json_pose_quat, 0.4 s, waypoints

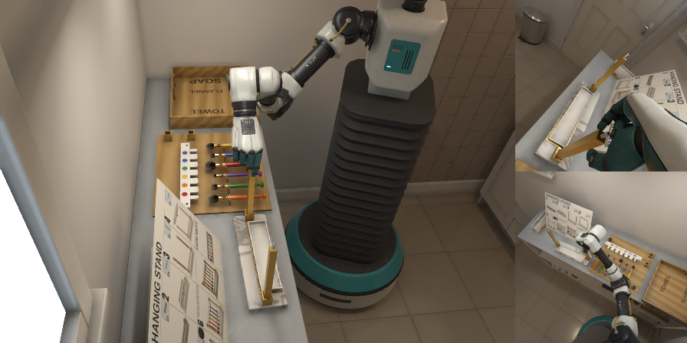R 552 -354 226, 2 2 -100, 92 39 3, 17, tips 15 24 124, 15 69 125, 7 43 72, -10 40 62, -22 40 58. Base. Camera 1408 -177 1016, -72 -14 -68, -24 97 6
{"arm": {"position": [0.552, -0.354, 0.226], "rotation": [0.005, 0.551, 0.835, 0.013], "gripper": 0.017, "thumb": [0.015, 0.024, 0.124], "index": [0.015, 0.069, 0.125], "middle": [0.007, 0.043, 0.072], "ring": [-0.010, 0.040, 0.062], "little": [-0.022, 0.040, 0.058]}, "base": [0.000, 0.000, 0.000]}

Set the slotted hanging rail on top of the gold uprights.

{"arm": {"position": [0.553, -0.354, 0.232], "middle": [0.007, 0.044, 0.074], "ring": [-0.010, 0.040, 0.065], "little": [-0.021, 0.039, 0.060]}}
